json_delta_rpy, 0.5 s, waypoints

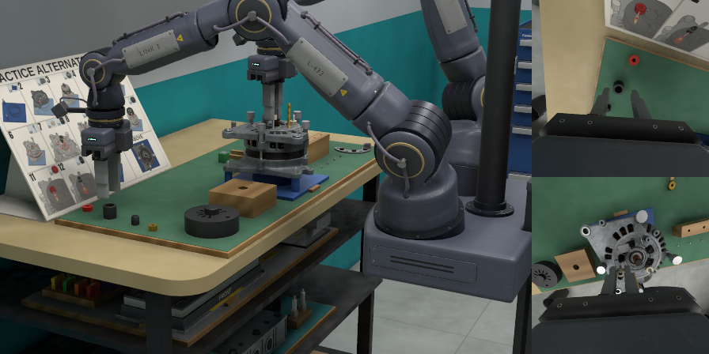R 412 38 169, 0 0 -100, -14 -99 0, 13. L 590 349 67, 0 0 -100, 20 -98 0, 38. Base. Camera -387 1596 547, 44 -85 -28, -89 -46 1

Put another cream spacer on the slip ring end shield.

{"right": {"position": {"x": -0.2, "y": -0.3, "z": -9.8}, "rotation": {"roll": 0.1, "pitch": 0.0, "yaw": 0.0}, "grip": 0.00}, "left": {"position": {"x": 0.0, "y": 0.2, "z": -0.1}}}
